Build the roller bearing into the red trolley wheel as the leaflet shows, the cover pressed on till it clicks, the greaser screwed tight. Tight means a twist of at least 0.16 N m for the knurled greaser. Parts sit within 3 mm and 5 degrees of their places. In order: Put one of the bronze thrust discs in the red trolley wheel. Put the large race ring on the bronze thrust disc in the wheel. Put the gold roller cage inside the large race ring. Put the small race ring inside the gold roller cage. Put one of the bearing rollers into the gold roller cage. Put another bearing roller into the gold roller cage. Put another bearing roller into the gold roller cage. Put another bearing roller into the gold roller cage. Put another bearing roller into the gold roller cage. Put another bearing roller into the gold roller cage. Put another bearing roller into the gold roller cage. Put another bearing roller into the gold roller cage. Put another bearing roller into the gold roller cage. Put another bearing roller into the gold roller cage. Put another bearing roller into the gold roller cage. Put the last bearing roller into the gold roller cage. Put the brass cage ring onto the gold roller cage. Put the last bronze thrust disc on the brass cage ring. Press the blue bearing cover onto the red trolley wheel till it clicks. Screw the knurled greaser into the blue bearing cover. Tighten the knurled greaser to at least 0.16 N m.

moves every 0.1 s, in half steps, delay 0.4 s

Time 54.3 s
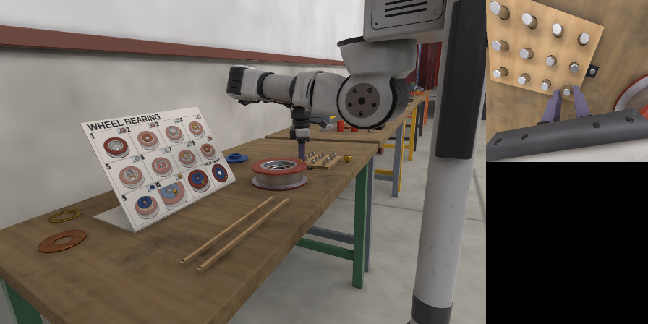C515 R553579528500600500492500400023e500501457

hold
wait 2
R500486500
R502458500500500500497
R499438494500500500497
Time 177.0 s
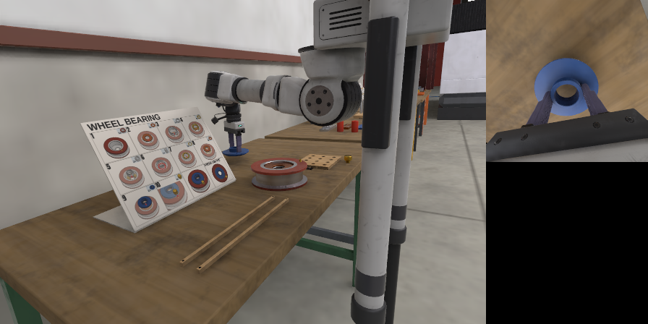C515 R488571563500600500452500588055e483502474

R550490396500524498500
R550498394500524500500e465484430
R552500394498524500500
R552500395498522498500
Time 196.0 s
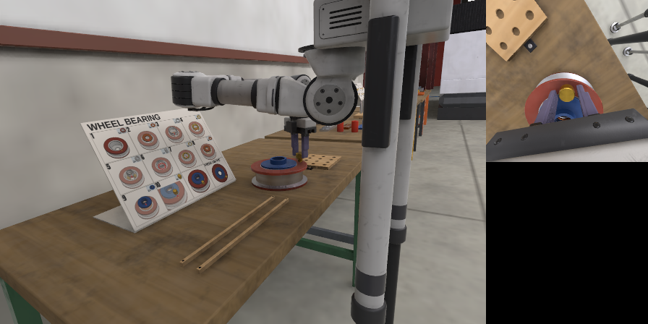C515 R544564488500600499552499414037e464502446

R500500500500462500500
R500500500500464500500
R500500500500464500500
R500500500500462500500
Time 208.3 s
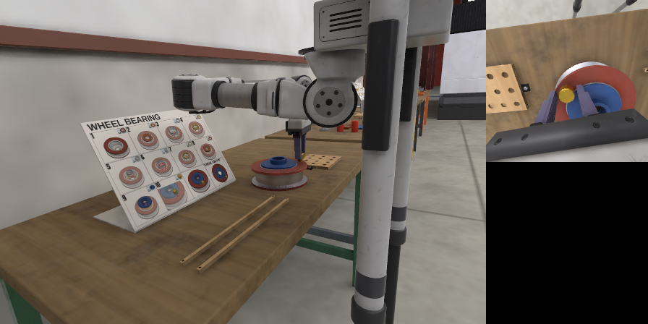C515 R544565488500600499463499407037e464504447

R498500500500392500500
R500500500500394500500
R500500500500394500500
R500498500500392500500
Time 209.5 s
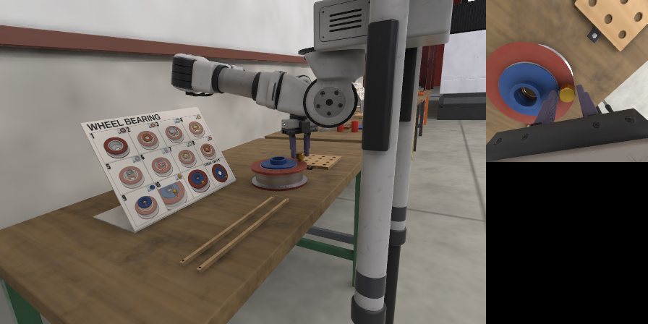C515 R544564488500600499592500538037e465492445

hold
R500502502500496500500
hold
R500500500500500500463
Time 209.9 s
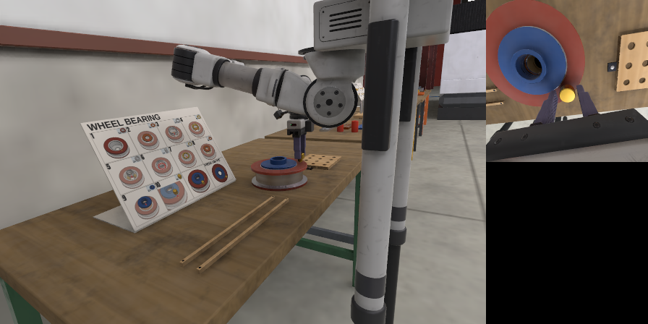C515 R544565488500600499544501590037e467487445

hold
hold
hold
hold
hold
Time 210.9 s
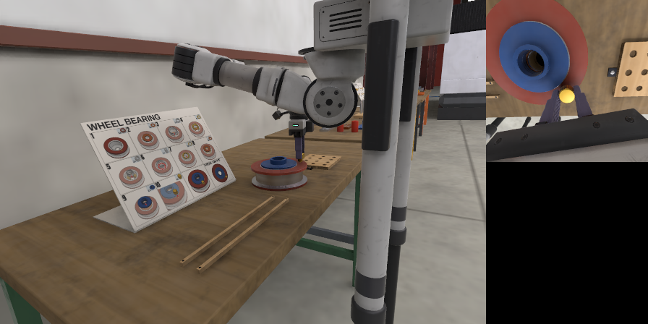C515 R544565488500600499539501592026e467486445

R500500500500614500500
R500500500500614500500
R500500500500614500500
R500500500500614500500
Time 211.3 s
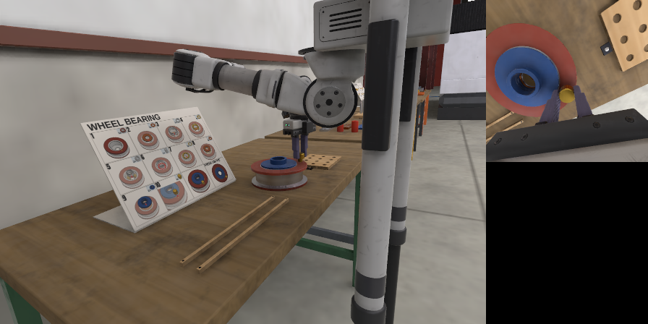C515 R544565488500600499586501551026e466490446

R500500500500614500500
R500500500500614500500
R500500500500614500500
R500500500500614500500e496524501
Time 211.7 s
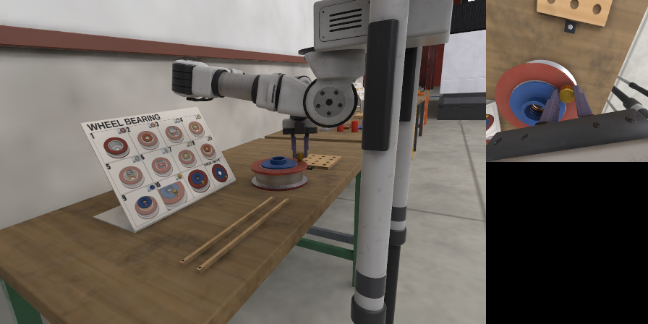C515 R544565488500600499596500471026e465496446

R500500500500614500500
R500500500500614500500
R500500500500614500500
R500500500500612500500e501522504
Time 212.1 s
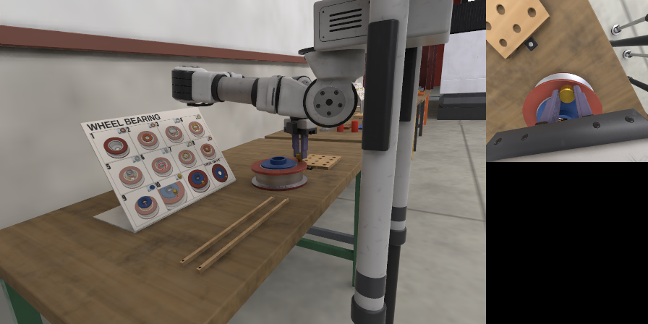C515 R544565488500600499543499410026e464499446

R500500500500612500500
R500500500500614500500
R500500500500614500500
R500500502500614502500
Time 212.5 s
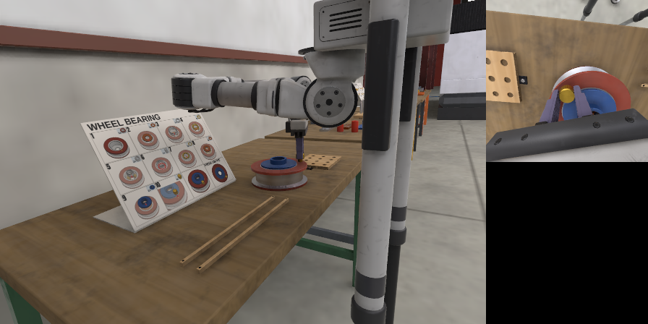C515 R544565488500600499463500407026e464504446

R500500502500614502500e501514504
R500500502500590500500
R500500500500546500500
hold
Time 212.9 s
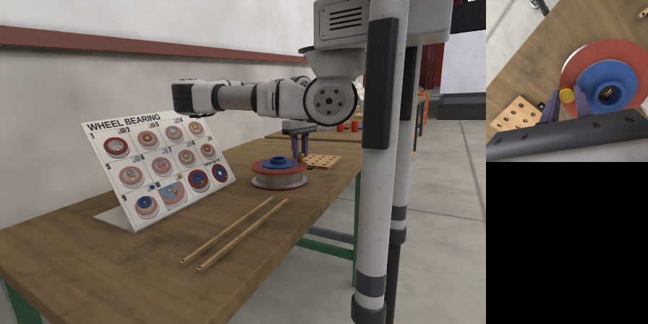C515 R544565488501600499407500464026e463507447

hold
hold
R500500502500500500514
R500500502500500500511
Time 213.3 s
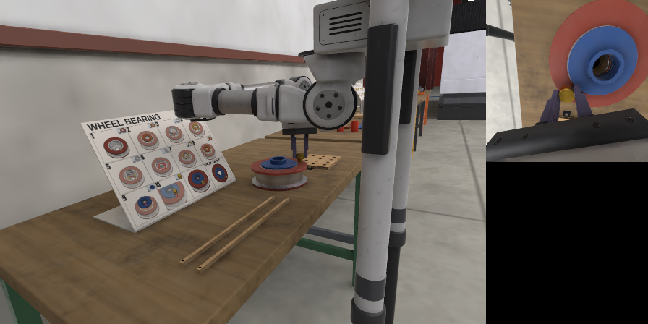C515 R544565488501600499403501525026e464510447

hold
hold
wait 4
R500498498500476500500
R500500498500434500500
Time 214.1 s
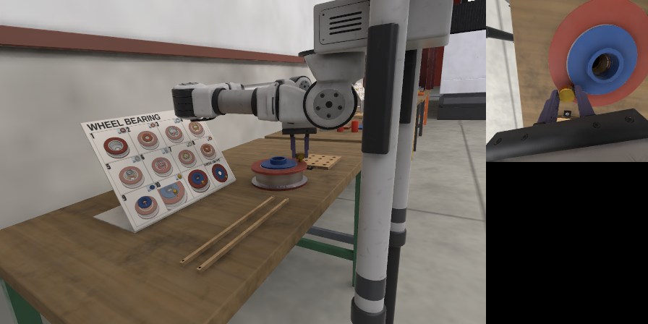C515 R544565488501600499403501525037e464510447

R500500500500404500500
R500500500500394500500
R500500500500392500500
R500500500500392500500
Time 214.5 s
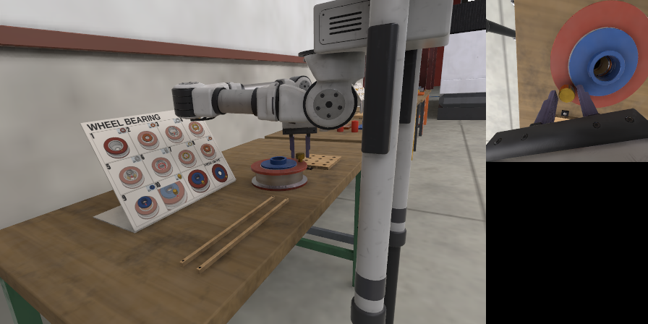C515 R544565488501600499401501513037e464509447

R500500500500394500500
R500500500500394500500
R500500500500392500500e502488500
R500500500500392500500
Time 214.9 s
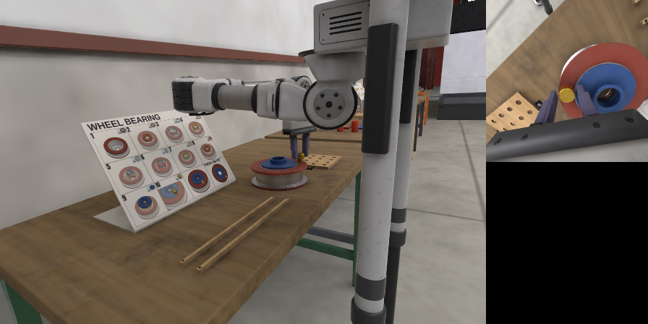C515 R544565488500600499420500440037e464505447

R500500500500392500500
R500500500500394500500
R500500500502394500500
R500500500502392500500
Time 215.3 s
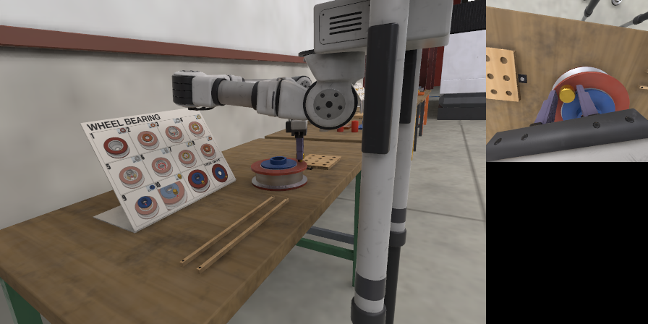C515 R544565488500600499485499401037e464502447

R500500500500392500500
R500500500500392500500
R500500500500394500500
R500500500500394500500
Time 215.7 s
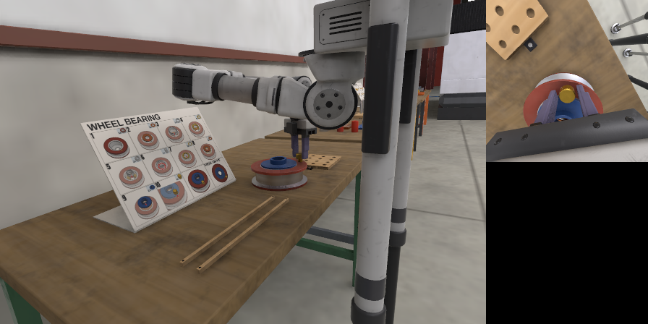C515 R544565488500600499559499419037e465497446

R498498500500392500500e503482495
R500498500502392500500
R500500500502392500500
R500500500500394500500
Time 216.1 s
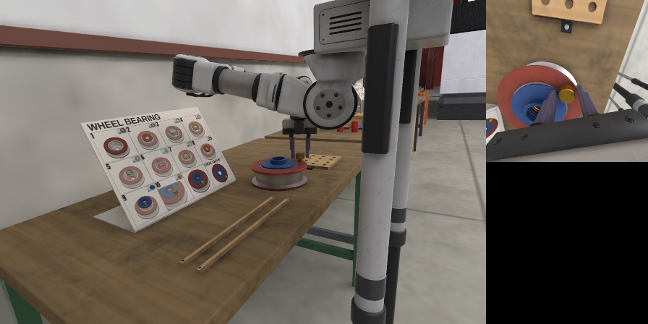C515 R544565488500600499599500484037e466492446

R500500500500394500500e500502502
R500500500500392500500e495516503
R500502500500416500500
R500502500500458500500
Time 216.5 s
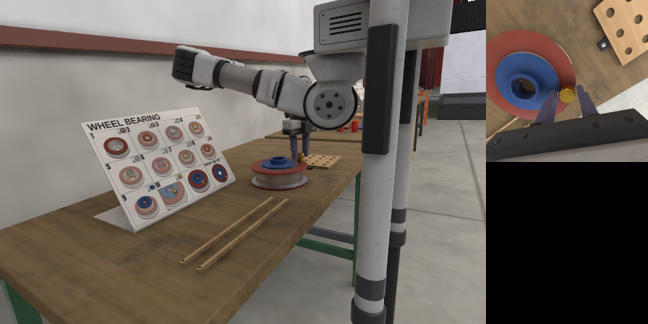C515 R544565488500600499581500559037e467488445

hold
hold
R500500500500500500463
R500500500
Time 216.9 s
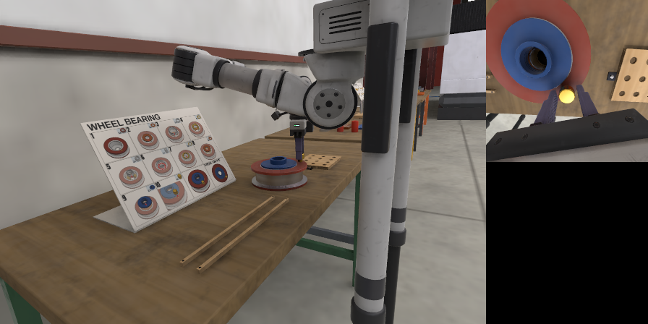C515 R544565488500600499528501596037e467488445

hold
hold
hold
hold
R500500500500508500500
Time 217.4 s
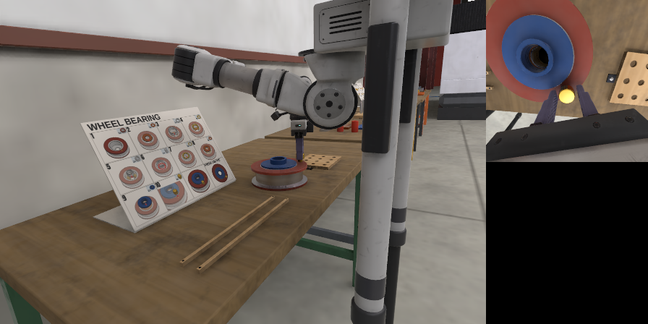C515 R544565488500600499526501597035e467487445

R500500500500546500500
R500500500500588500500
R500500500500610500500
R500500500500614500500e492532502
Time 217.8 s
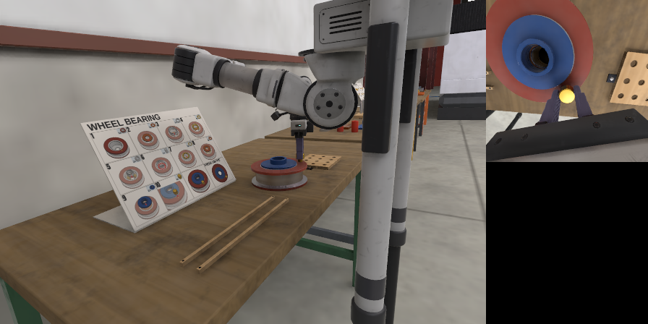C515 R544565488500600499526501596026e467487445

R500500500500614500500
R500500500500612500500
R500500500500614500500
R500500500500614500500
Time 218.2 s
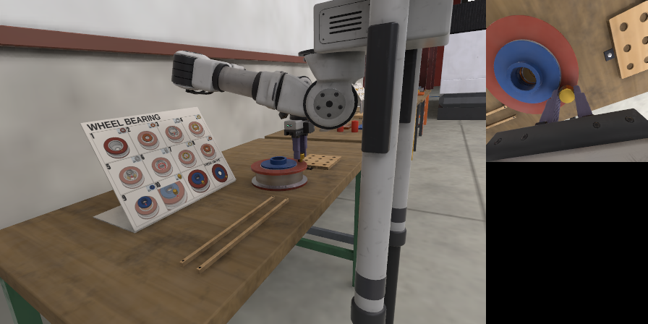C515 R544565488500600499578500562026e466490445

R500500500500614500500
R500500500500614500500e496526503
R500500500500614500500
R500500500500614500500
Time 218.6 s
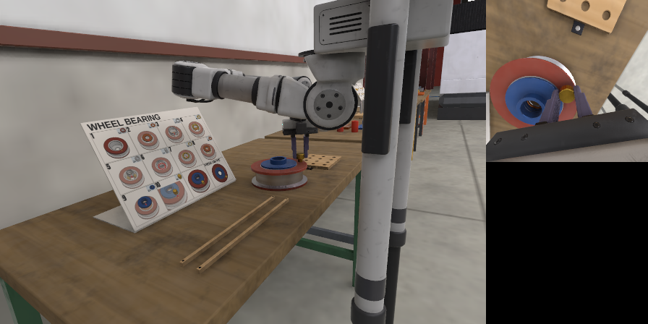C515 R544565488500600499599499485026e465496446

R500500500500614500500
R500500500500614500500
R500500500500612500500e498520502
R500500500500614500500
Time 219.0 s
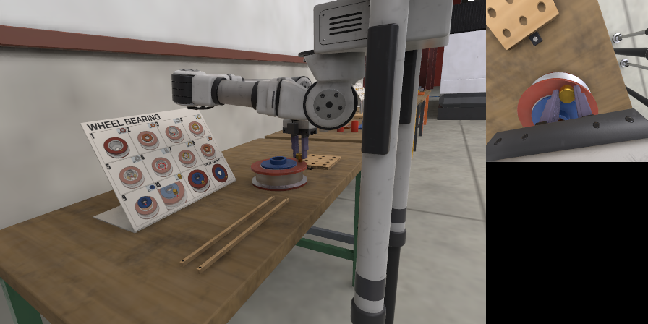C515 R544565488501600499555499417026e464501446

R500500500500614500500
R500500500500614500500
R500500500500614500500e501522504
R500500500500614500500
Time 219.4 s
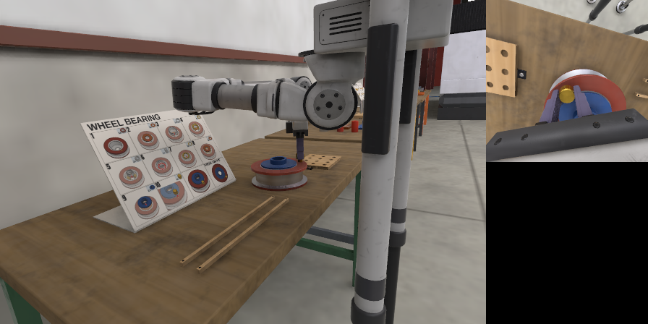C515 R544565488501600499477499403026e464505446

R500500500500614500500
R500500500500606500500
R500500500500568500500
hold
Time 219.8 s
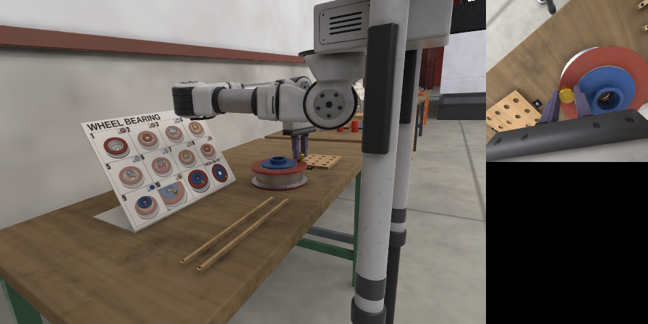C515 R544565488500600499412500452026e464509447

hold
hold
R500498500500510500500
R500498500500518500500
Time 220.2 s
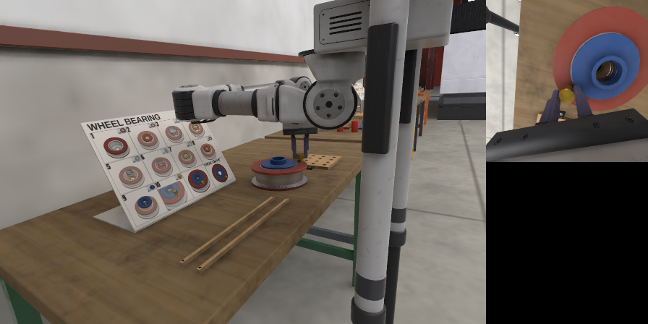C515 R544565488500600499401500511026e464511447

R500498500500522500500
R500498500500520500500
R500498500500512500500
hold
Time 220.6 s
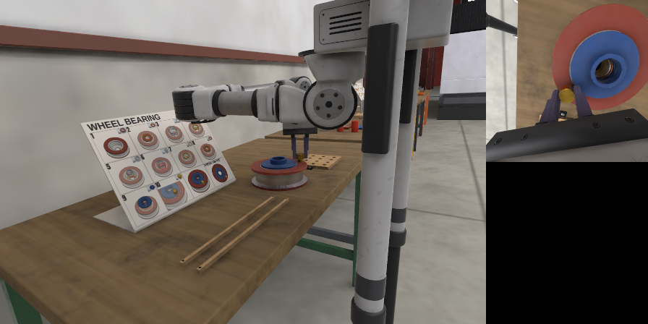C515 R544565488500600499401500516026e464511447

hold
hold
hold
hold
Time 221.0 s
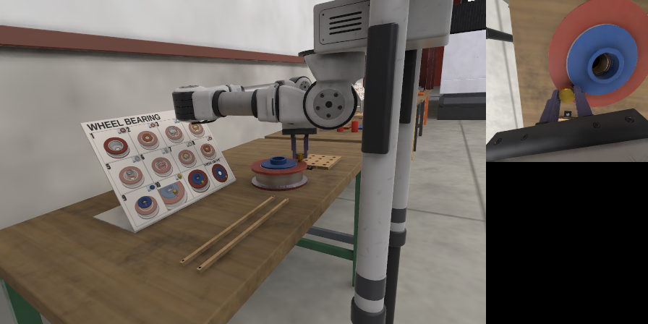C515 R544565488500600499404501526026e464511447

hold
hold
R500496500500508500500
R500496500500514500500
R500496500500516500500
R500496500500516500500
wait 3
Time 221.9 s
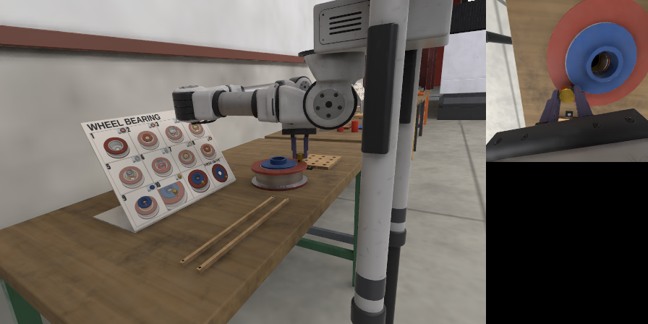C515 R544565488500600499405501531026e464512447

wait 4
R500494500500508500500
R500494500500514500500
R500494500500516500500
R500494500500516500500
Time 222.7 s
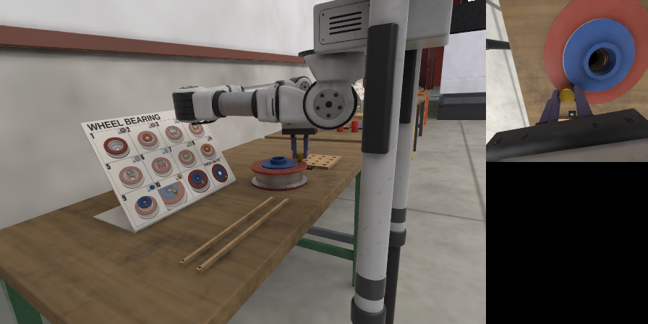C515 R544565488500600499407501538026e464512447

hold
hold
hold
R500494500500508500500
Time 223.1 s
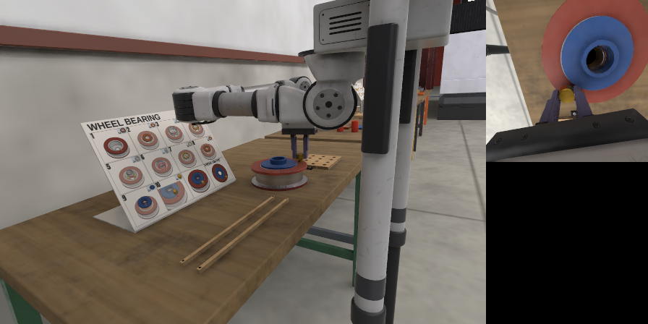C515 R544565488500600499411501545026e464512447

R500494500500514500500
R500494500500516500500
R500494500500516500500
hold
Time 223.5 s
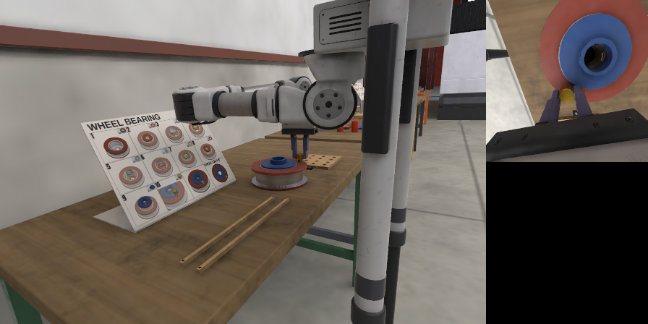C515 R544565488500600499413501549026e464512447

hold
hold
R500500500
hold
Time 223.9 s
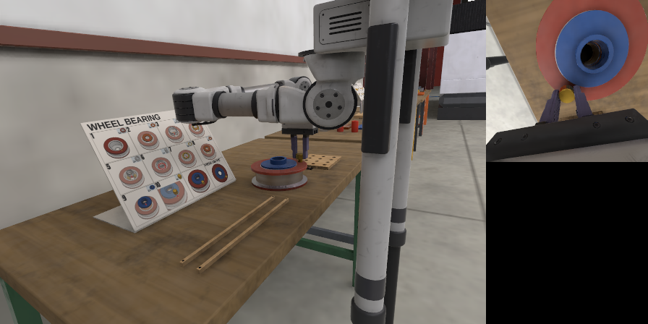C515 R544565488500600499418501558026e464512447

hold
hold
R500500500500500500515
R500500500500500500511
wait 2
R500498500500484500500
R500496500500444500500
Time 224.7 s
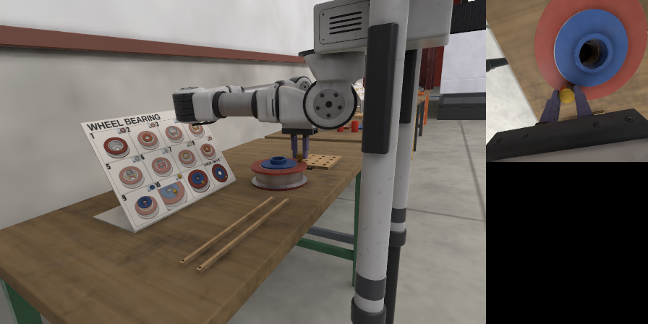C515 R544565488500600499419501559026e464512447

R500496500500408500500
R500498500500392500500
R500500500500390500500
R500500500500390500500
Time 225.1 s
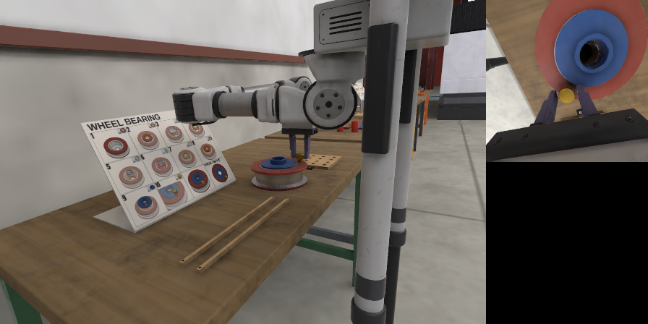C515 R544565488500600499417501555037e464512447

R500500500500392500500
R500500500500392500500e500490498
R500500500500390500500
R500500500500390500500
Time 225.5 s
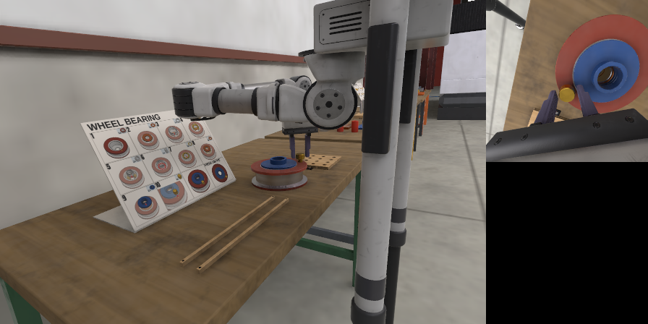C515 R544565488500600499401500486037e464509447

R500500500500390500500
R500500500502390500500
R500498500502402500500
R500498500500430500500
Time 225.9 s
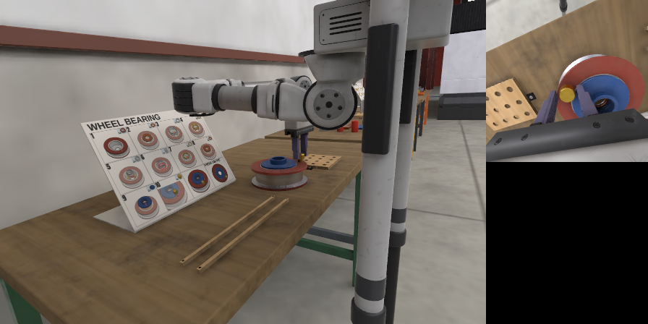C515 R544565488500600499441499420037e464506447

R500500500500452500500
R500500500500462500500
R500500500500510500500
hold
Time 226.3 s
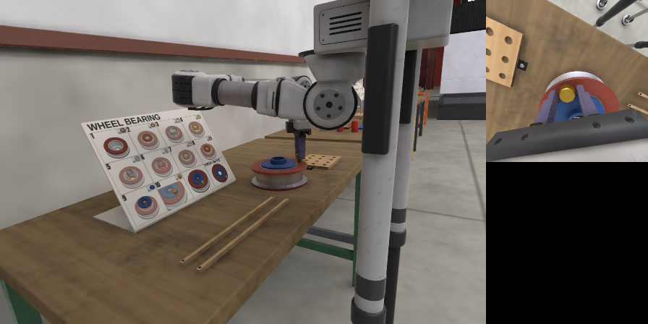C515 R544565488500600499514499401037e464501446

hold
hold
hold
R500500500500458500500
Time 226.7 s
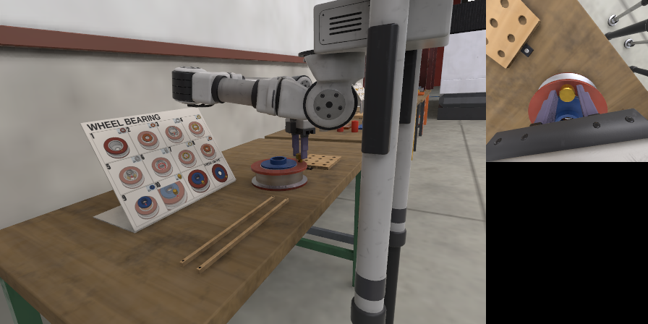C515 R544565488500600499533499406037e464500446

R500500500500414500500
R500500500500396500500
R500500500500394500500
R500500500500394500500
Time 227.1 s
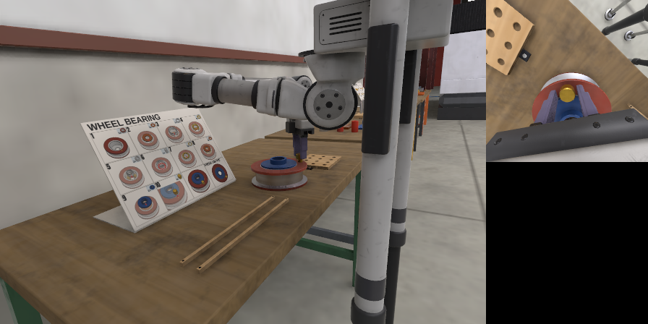C515 R544565488500600499530499405037e464500446

R498498500502394500500
R500498500502394500500
R500500500500394500500e504482497
R500500500500394500500
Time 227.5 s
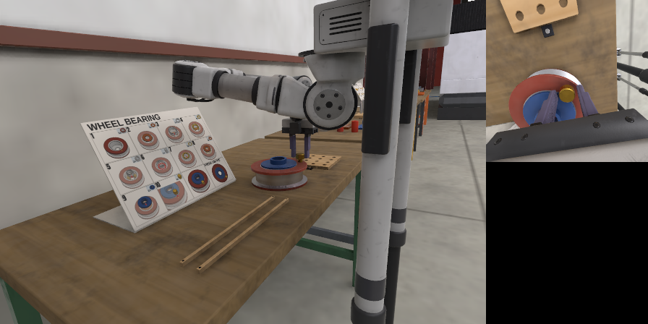C515 R544565488500600499587499451037e465496446

R500500500500394500500
R500500500500394500500
R500500500500394500500e504484499
R500500500500394500500e494514501
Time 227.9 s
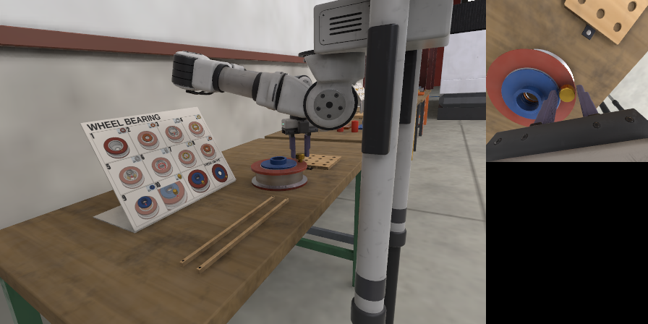C515 R544565488500600499597500526037e466491445

R500500500502402500500
R500504500502438500500
R500504500502476500500
hold
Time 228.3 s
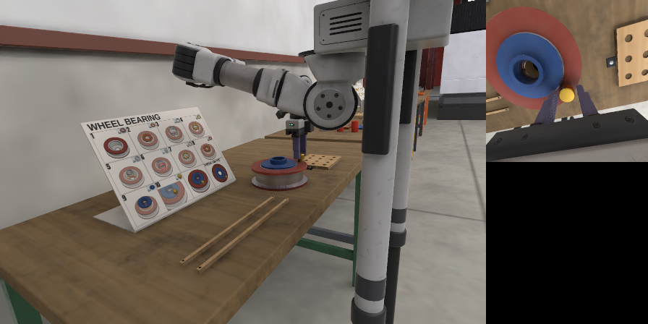C515 R544565488500600499551501586037e468486445

R500502500
R500502500500500500463
hold
hold
